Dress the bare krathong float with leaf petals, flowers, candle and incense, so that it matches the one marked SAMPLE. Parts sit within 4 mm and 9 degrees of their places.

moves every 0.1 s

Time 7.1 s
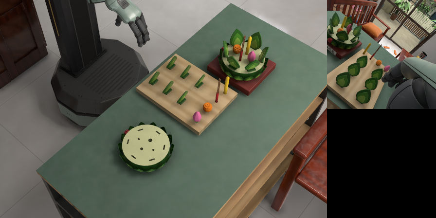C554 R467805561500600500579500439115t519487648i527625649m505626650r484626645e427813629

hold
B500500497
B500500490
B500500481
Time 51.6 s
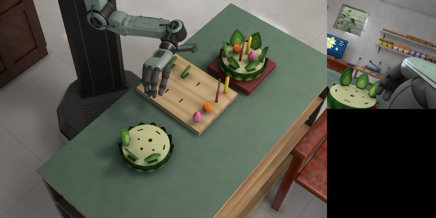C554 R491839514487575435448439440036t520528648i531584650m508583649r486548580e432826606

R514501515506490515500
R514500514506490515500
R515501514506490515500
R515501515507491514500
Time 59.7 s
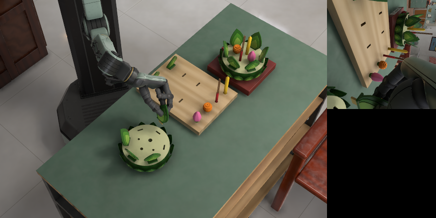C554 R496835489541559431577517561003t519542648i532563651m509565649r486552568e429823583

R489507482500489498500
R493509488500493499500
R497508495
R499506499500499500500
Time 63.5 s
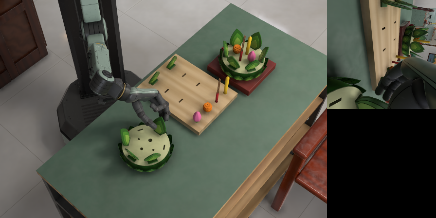C554 R492844485553559438566517573036t520529649i531584650m508584650r486549579e428821578

R492488514501501499500
R493486518503503498500
R496487521506505497500
R501489522509508496500
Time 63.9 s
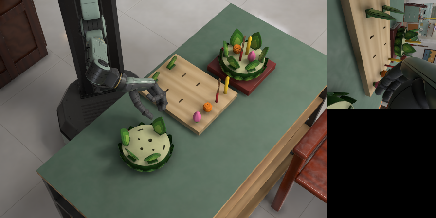C554 R489839493551561439571510569036t520529649i531584650m508584650r486548580e426823584

R506492522512510495500
R508493522513511494500
R508494521513511493500
R508495521513511493500
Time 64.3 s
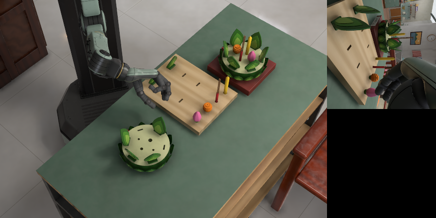C554 R492836503547568443582491556036t520529649i531584650m508584650r486548580e425825593

R508495520513511494500
R508494520513511494500
R507494520513511494500
R506495520514511494500
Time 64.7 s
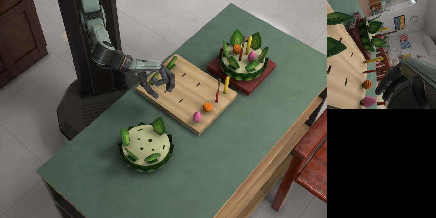C554 R495834512543575450589473537036t520529649i531584650m508584650r486548580e424826602

R506496519514510494500
R507496518514510495500
R506496518515510496500
R505497518515509496500
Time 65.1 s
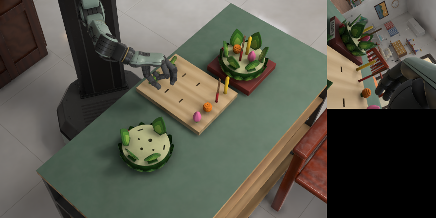C554 R498832521542582462591461515036t520529649i531584650m508584650r486548580e422827609

R505498517515509496500
R505497516516509497500
R504498515516509499500
R504498514516508499500
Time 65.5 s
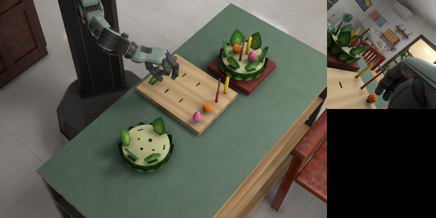C554 R500832528540589477590457492036t520529649i531584650m508584650r486548580e421827613

R504499514516508500500
R503500514516508501500
R503500514517507502500
R504500513517507503500
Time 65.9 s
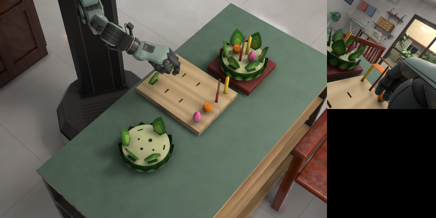C554 R501832535537593495589464472036t520529649i531584650m508584650r486548580e420826613

R504500512516507504500
R504501512516507505500
R503501512516507505500
R503501512516507506500
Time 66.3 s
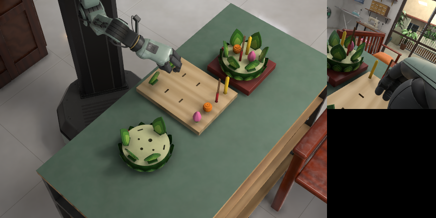C554 R503832542530594515587479454036t520529649i531584650m508584650r486548580e422827610

R503501511515507508500
R503501511514507509500
R503501512514507509500
R504501512514507510500
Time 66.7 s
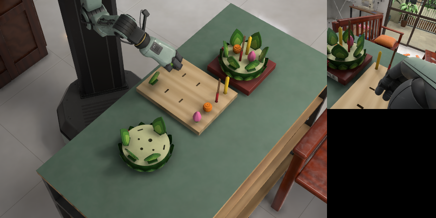C554 R503833547522593531583499444036t520529649i531584650m508584650r486548580e425826605

R504501513514507510500
R504503513512507510500
R503507513510506510500
R503510513508505507500
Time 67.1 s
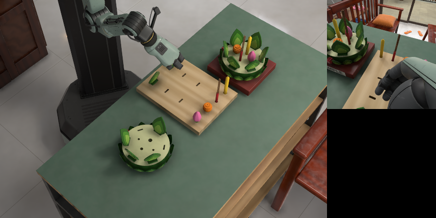C554 R505835554511587547574524437036t520529649i531584650m508584650r486548580e429826601

R503513511506503504500
R502514508503502503500
R501512505
R500508503
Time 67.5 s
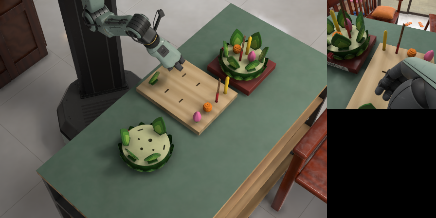C554 R506840558509586550571530436036t520529649i531584650m508584650r486548580e428826603

hold
hold
hold
R501505503t500503500i500495500m500497500
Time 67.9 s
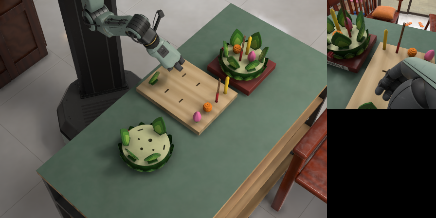C554 R506841558510586550571529436036t520529649i531584650m508584650r486548580e427826603

R502511506500499500500t500505500i500494500m500495500
R501516509i500494500m500495500
R501517509t500504500i500494500m500495500
R501516508t500504500i500494500m500495500
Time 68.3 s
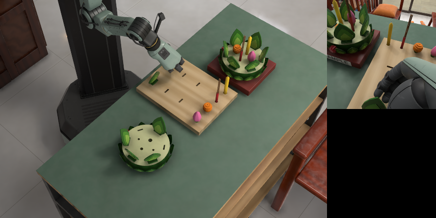C554 R506848561509586550572530437024t520534649i531576650m508578650r486548580e424826607

R501512506t500504500i500493500m500495500
R501507504t500504500i500493500m500495500
Rt499504500i500493499m500495500
Rt499504500i500493499m500495500
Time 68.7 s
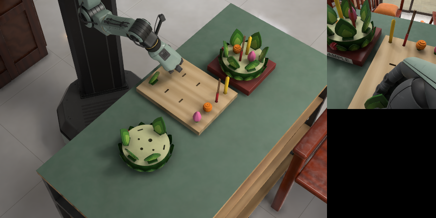C554 R507851563509586550572530437011t520539649i531567650m508571650r486548580e423827609

Rt500504500i500494500m500495500
Rt500505500m500495500
Rt501500500i500499500m500495500
Rt500501500i499498499m500499500
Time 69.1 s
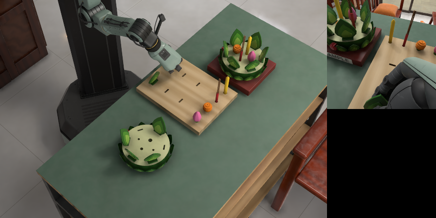C554 R507850563509586550572529437006t520540649i531564651m508566650r486548580e423827609

R500499500t501509497i499494498m500497498r500501498
R500495500t501517495i498491497m499495497r500500496
R500490500t502521493i498489496m499492496
R500486500m499492496r500500496
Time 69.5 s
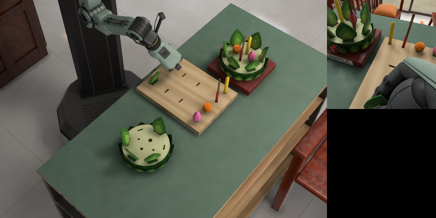C554 R506848563509586550572529437003t519542649i532563650m508566650r486548576e423827608

R500483500t502520493i497489496m500491496r500500497
R500484500r500500497
R500488500r500501497
R500494500
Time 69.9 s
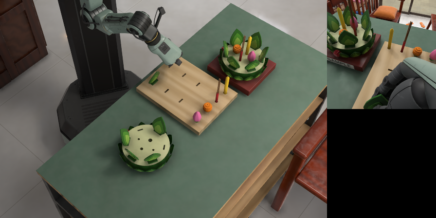C554 R507841563509586550572529437003t519542649i531562650m509566650r486549572e425826606

Rr500501497
hold
Rr500501497
R500499500
R500496500e499497501
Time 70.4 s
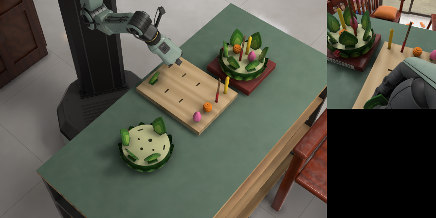C554 R507841563509586550572529437003t519542649i531562650m509566650r486550569e426826606

R500491500t503520493r500502499e499491501
R500485500e499484501
R500479500e500480500
R500474500e501479499
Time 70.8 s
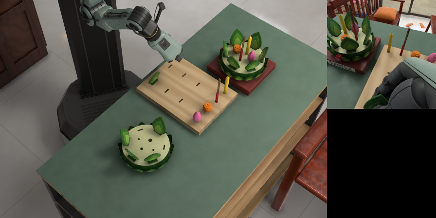C554 R507835563509586550572529437003t519542649i531562650m509566650r486552568e426820606

R500474500e501479499
R500476500e500479500
R500479500e499479501
R500480500e499479501
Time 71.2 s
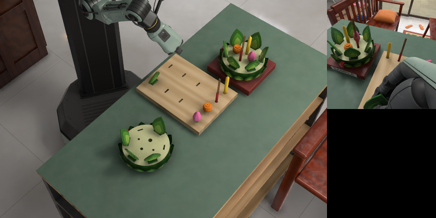C554 R507825563509586550572529437003t519542649i531562650m509566650r486552568e426811605

R500478500e500479500
R500479500e500479500
R500479500e499479501
R500478500e499479501
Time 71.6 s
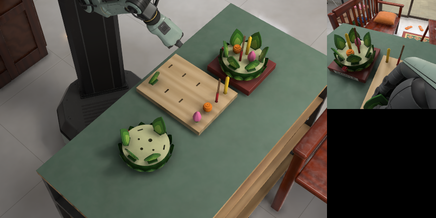C554 R507815563509586550572529437003t519542649i531562650m509566650r486552568e426801605

R500478500e499479501
R500480500e499479501
R500483500e498479502
R500488500e497483503
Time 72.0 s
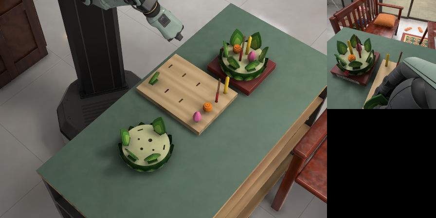C554 R507806563509586550572529437003t519542649i531562650m509566650r486552568e426791606

hold
hold
hold
hold
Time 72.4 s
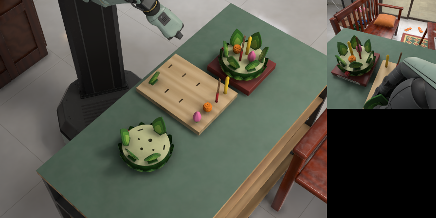C554 R506805563509586550572529437003t519542649i531562650m509566650r486552568e425789606

hold
R498502498499498500500
R495505496497495502500
R491510494496492504500
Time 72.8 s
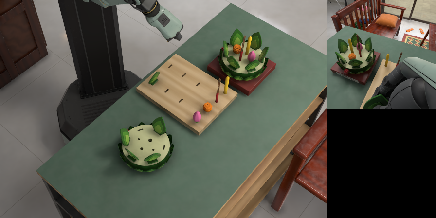C554 R505806562505587548574529440003t519542649i531562650m509566650r486552568e426789606

R489514492495488505500
R487517490493486505500
R486517489493485506500
R486516489493484507500t504520493i497490496m498490495
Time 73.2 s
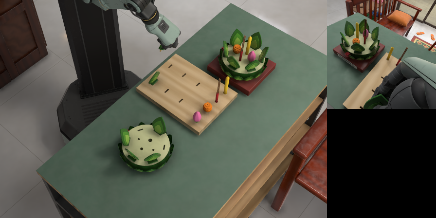C554 R498814557488591539583531454003t519542648i531562650m509566650r486552568e427789604

R487515488493483507500
R487514487493483507500
R487513486494484507500
R488513486494483506500
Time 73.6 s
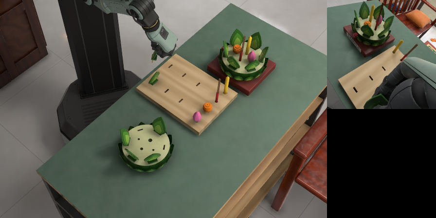C554 R492820551472592527589536471003t519542649i531563651m507566650r486552568e429789601

R489512485494483506500
R489511483495483506500
R490510482495483506500
R491509481495483506500
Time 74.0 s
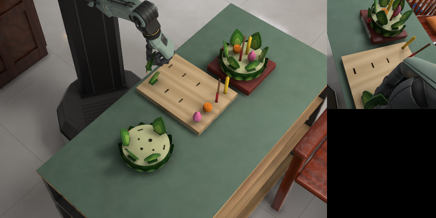C554 R486825542457590508590543494003t519542649i531563651m507566650r486552568e432788598

R492509480496482506500
R493508479497482506500
R494507479498482505500
R494507478498482505500
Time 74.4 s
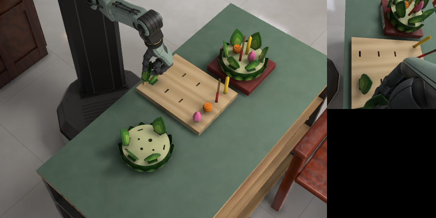C554 R483829532450586491585551517003t519542649i531563651m507566650r486552568e435787593

R495507478499482505500
R496507478500482505500
R496507478500482505500
R497506477501482505500
